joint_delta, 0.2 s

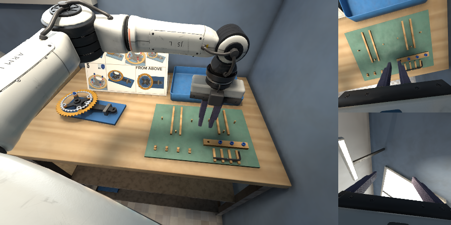R joints 167 -6 145 8 90 57 -124, 385 -15 1883, 63 71 32, 44 2 -90, 128. L joints 97 16 -97 87 -83 86 81, 470 32 973, 0 0 -100, 19 -98 0, 23. Torso joints 391. Base. Head 22 48. Camera 143 30 1358, 62 26 -74, 38 -92 0

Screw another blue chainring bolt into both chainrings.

R499500500498500500500500 L493419500435496492592500 B500500500
